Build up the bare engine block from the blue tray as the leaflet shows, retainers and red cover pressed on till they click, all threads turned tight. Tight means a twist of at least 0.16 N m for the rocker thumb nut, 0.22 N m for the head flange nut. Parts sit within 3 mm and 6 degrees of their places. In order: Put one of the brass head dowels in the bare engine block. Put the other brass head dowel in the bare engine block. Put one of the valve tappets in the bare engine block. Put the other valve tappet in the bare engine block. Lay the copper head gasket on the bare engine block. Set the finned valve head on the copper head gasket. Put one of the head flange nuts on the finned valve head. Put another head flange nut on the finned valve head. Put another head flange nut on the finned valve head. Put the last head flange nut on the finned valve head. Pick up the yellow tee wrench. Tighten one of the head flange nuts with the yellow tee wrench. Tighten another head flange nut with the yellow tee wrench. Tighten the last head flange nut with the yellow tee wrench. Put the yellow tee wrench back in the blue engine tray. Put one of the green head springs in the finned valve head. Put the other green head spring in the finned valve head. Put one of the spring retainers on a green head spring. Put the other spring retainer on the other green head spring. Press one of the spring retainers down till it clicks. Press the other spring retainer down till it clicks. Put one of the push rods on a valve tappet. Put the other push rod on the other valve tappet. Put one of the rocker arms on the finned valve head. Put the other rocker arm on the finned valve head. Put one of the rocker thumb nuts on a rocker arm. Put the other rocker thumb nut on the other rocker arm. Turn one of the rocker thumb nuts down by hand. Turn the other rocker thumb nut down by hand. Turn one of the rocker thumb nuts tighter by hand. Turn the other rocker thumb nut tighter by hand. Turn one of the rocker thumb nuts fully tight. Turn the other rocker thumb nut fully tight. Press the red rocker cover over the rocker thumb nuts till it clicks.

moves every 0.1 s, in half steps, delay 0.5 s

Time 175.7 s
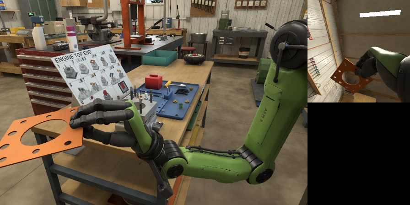C525 R471540321405481474522403494000t515541624i523553626m506552625r490543556e574598360

B500500434
B500500440
B500500445
B500500450
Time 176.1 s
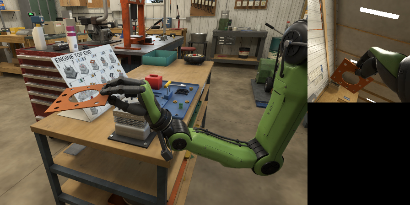C525 R475540354402481497519403489000t515541624i523553626m506552625r490543556e585598367

B500500456
B500500463
B500500469
B500500475
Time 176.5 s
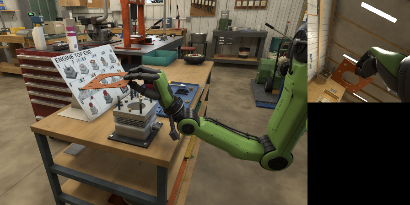C525 R485540380403481517517403485000t515541624i523553626m506552625r490543556e595598371

B500500481
B500500488
hold
hold
